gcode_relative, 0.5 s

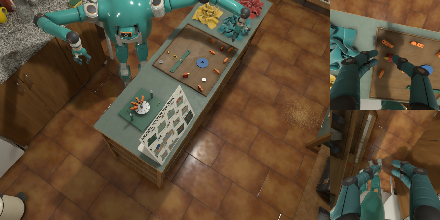R 387 -312 175, 1 0 -100, -18 -98 -1, 30, tips 0 -24 146, 12 23 147, -12 23 147. L 266 784 138, 1 -1 -100, 83 -55 1, 32, tips 0 25 145, 12 -24 147, -12 -24 147. Base. Camera 1425 73 1520, -41 8 -91, 13 99 2

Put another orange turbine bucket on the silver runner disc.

T1 G91 G1 X0.0 Y0.0 Z0.0 A0.0 B0.0 C0.0 S29.9
T2 G91 G1 X3.6 Y0.3 Z-11.5 A0.2 B0.4 C45.7 S32.0
